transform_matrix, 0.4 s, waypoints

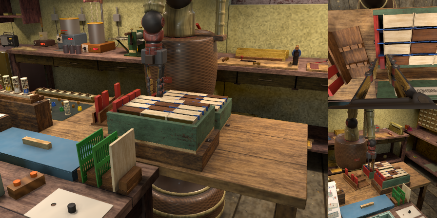R 430 57 855, 0 0 -100, -1 100 0, 25. Base. Camera 1450 569 1211, -85 -40 -35, -42 91 -2
matrix: -1.000 -0.008 -0.003 0.430 -0.008 1.000 0.000 0.057 0.003 0.000 -1.000 0.855; gripper: 0.025
base: 0.000 0.000 0.000

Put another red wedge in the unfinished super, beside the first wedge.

matrix: -1.000 -0.009 0.001 0.429 -0.009 1.000 0.000 0.057 -0.001 0.000 -1.000 0.857; gripper: 0.034
